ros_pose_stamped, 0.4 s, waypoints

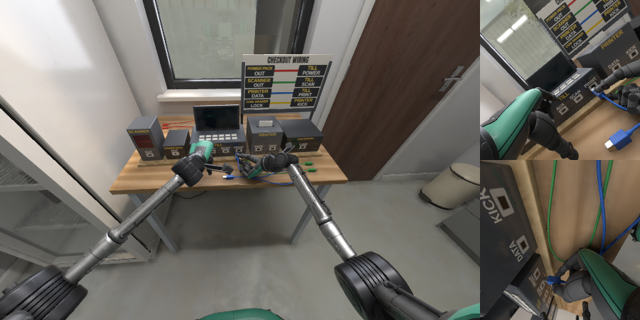R 645 -61 847, 65 76 1, 1 0 -100, 3, tips 15 33 125, 17 57 126, 6 45 63, -10 43 56, -22 42 51. L 628 51 874, 49 -8 -87, -86 13 -50, 72, tips 15 12 123, 15 -106 124, 6 -44 75, -10 -40 67, -22 -39 60. Base. Head -6 34. Camera 147 -9 1293, 74 -8 -67, -10 -99 1
right_pose: {position: {x: 0.6454, y: -0.0612, z: 0.8470}, orientation: {x: -0.662, y: 0.241, z: -0.249, w: 0.665}}
right_gripper: {position: 0.0027}
right_thumb: {thumb_x: 0.0146, thumb_y: 0.0332, thumb_z: 0.1247}
right_index: {index_x: 0.0167, index_y: 0.0571, index_z: 0.1261}
right_middle: {middle_x: 0.0063, middle_y: 0.0448, middle_z: 0.0630}
right_ring: {ring_x: -0.0101, ring_y: 0.0427, ring_z: 0.0557}
right_little: {little_x: -0.0219, little_y: 0.0418, little_z: 0.0510}
left_pose: {position: {x: 0.6281, y: 0.0507, z: 0.8740}, orientation: {x: -0.631, y: 0.731, z: -0.196, w: 0.168}}
left_gripper: {position: 0.0720}
left_thumb: {thumb_x: 0.0151, thumb_y: 0.0123, thumb_z: 0.1230}
left_index: {index_x: 0.0154, index_y: -0.1055, index_z: 0.1238}
left_middle: {middle_x: 0.0060, middle_y: -0.0439, middle_z: 0.0748}
left_ring: {ring_x: -0.0102, ring_y: -0.0403, ring_z: 0.0666}
left_little: {little_x: -0.0217, little_y: -0.0391, little_z: 0.0601}
base: {forward: 0.0000, left: 0.0000, turn_left: 0.000}
head: {pan: -0.100, tilt: 0.601}

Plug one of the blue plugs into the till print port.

right_pose: {position: {x: 0.6534, y: -0.0693, z: 0.8473}, orientation: {x: -0.663, y: 0.273, z: -0.240, w: 0.655}}
right_gripper: {position: 0.0000}
right_thumb: {thumb_x: 0.0159, thumb_y: 0.0443, thumb_z: 0.1217}
right_index: {index_x: 0.0181, index_y: 0.0461, index_z: 0.1222}
right_middle: {middle_x: 0.0062, middle_y: 0.0448, middle_z: 0.0629}
right_ring: {ring_x: -0.0103, ring_y: 0.0429, ring_z: 0.0553}
right_little: {little_x: -0.0215, little_y: 0.0416, little_z: 0.0512}
left_pose: {position: {x: 0.6279, y: 0.0507, z: 0.8742}, orientation: {x: -0.631, y: 0.731, z: -0.197, w: 0.168}}
left_gripper: {position: 0.0715}
left_thumb: {thumb_x: 0.0150, thumb_y: 0.0119, thumb_z: 0.1231}
left_index: {index_x: 0.0157, index_y: -0.1056, index_z: 0.1242}
left_middle: {middle_x: 0.0059, middle_y: -0.0430, middle_z: 0.0752}
left_ring: {ring_x: -0.0102, ring_y: -0.0405, ring_z: 0.0665}
left_little: {little_x: -0.0214, little_y: -0.0391, little_z: 0.0601}
base: {forward: 0.0002, left: 0.0000, turn_left: 0.000}
